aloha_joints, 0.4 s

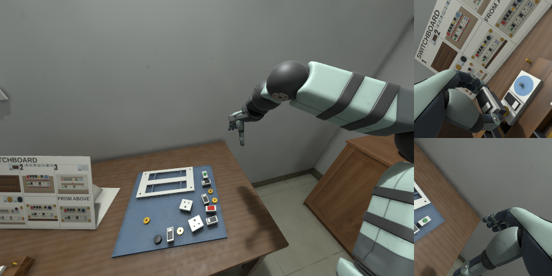R joints 152 40 57 99 71 -16 -33, 511 -231 1128, 0 0 -100, 100 0 0, 81, tips 13 -10 103, 18 89 104, 3 90 105, -11 90 102. L joints 117 101 78 73 65 -12 -127, 385 635 898, 11 9 -99, -98 17 -9, 39, tips 13 -14 104, 20 -66 105, 5 -65 105, -8 -36 47. Torso joints 664. Base. Camera 137 -21 1413, 78 -21 -58, -26 -97 0
[2.038, 1.758, 1.367, 1.282, 1.137, -0.206, -2.209, 0.48, 0.013, -0.014, 0.104, 0.020, -0.066, 0.105, 0.005, -0.065, 0.105, -0.008, -0.036, 0.047, 2.660, 0.693, 0.997, 1.731, 1.242, -0.288, -0.582, 1.00, 0.013, -0.010, 0.103, 0.018, 0.089, 0.104, 0.003, 0.090, 0.105, -0.011, 0.090, 0.102, 0.664, 0.000, 0.000, 0.000]

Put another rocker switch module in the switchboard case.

[2.011, 1.716, 1.265, 1.168, 0.990, -0.219, -2.179, 0.30, 0.014, -0.028, 0.102, 0.020, -0.058, 0.104, 0.005, -0.059, 0.103, -0.008, -0.036, 0.047, 2.661, 0.695, 0.997, 1.732, 1.242, -0.288, -0.583, 1.00, 0.013, -0.010, 0.103, 0.018, 0.089, 0.104, 0.003, 0.090, 0.105, -0.011, 0.090, 0.102, 0.664, 0.000, 0.000, 0.000]
